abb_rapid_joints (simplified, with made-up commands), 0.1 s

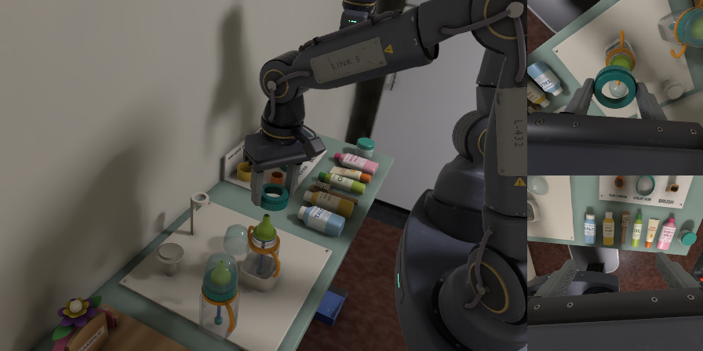R joints -6 2 7 95 -20 88 14, 376 -239 361, 0 0 -100, 0 -100 0, 110. L joints -54 36 -41 98 5 60 149, 438 71 208, 0 0 -100, 72 69 0, 57. Torso joints 535. Camera 315 700 676, 19 -81 -56, -96 -28 9
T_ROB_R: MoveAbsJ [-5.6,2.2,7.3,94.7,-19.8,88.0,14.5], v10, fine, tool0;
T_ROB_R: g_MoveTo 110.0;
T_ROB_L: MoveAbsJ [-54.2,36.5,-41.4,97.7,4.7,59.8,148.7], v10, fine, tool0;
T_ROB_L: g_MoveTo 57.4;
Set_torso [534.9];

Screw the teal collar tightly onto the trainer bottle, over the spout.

T_ROB_L: MoveAbsJ [-52.9,39.1,-42.9,99.7,7.5,55.7,154.3], v150, fine, tool0;
T_ROB_L: g_MoveTo 48.8;
